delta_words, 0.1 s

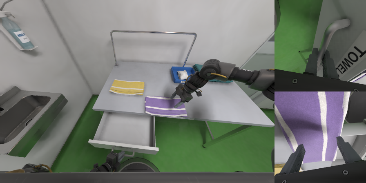R 258 518 384, -37 93 -4, 8 0 -100, 70. L -95 704 102, 45 69 58, 7 -67 74, 12. Base. Head 0 47. Camera 1403, 0 73 68, 100 0 0

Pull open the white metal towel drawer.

R right 0 L right 1 down 1 near 9 cw 1 close 12 B500500500 E499500
